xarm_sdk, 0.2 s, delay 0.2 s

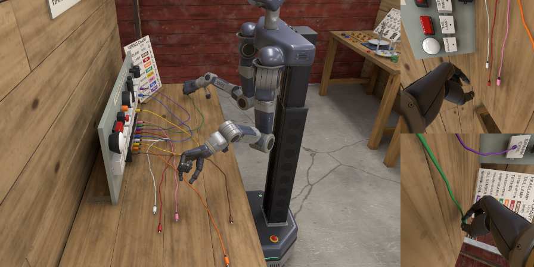R 396 -543 855, 19 -75 -64, 97 25 0, 3, tips 15 33 124, 16 58 126, 7 45 64, -10 41 58, -21 41 52. L 421 488 971, 33 69 -64, -90 43 0, 12, tips 15 -27 125, 15 -66 126, 6 -44 75, -10 -40 66, -21 -40 59. Base. Camera 424 1415 1733, -5 -85 -52, -100 6 0
right.set_servo_cartesian([396.0, -543.3, 854.8, -179.7, 50.2, 104.5])
right.set_gripper_position(28)
right.move_thumb(15.3, 33.2, 124.1)
right.move_index(16.2, 57.6, 125.6)
right.move_middle(6.5, 45.1, 64.4)
right.move_ring(-10.3, 41.2, 58.0)
right.move_little(-21.4, 40.7, 52.2)
left.set_servo_cartesian([420.8, 488.0, 971.1, 179.8, 50.0, -115.6])
left.set_gripper_position(110)
left.move_thumb(14.8, -27.4, 124.6)
left.move_index(15.1, -65.8, 125.5)
left.move_middle(6.3, -43.9, 74.5)
left.move_ring(-9.7, -40.1, 65.8)
left.move_little(-21.1, -39.5, 59.1)
base.move(0.0, 0.0, 0.0)

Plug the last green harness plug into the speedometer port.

right.set_servo_cartesian([397.0, -538.0, 941.4, -179.6, 50.3, 113.5])
right.set_gripper_position(1)
right.move_thumb(16.4, 43.2, 121.1)
right.move_index(17.2, 48.6, 122.6)
right.move_middle(6.5, 45.1, 64.2)
right.move_ring(-10.3, 42.2, 57.1)
right.move_little(-21.6, 41.3, 51.2)
left.set_servo_cartesian([420.6, 488.2, 971.2, 179.8, 50.0, -115.6])
left.set_gripper_position(108)
left.move_thumb(14.5, -27.5, 124.9)
left.move_index(14.6, -65.9, 125.5)
left.move_middle(6.2, -43.7, 74.5)
left.move_ring(-9.8, -40.0, 65.4)
left.move_little(-20.8, -39.6, 58.7)
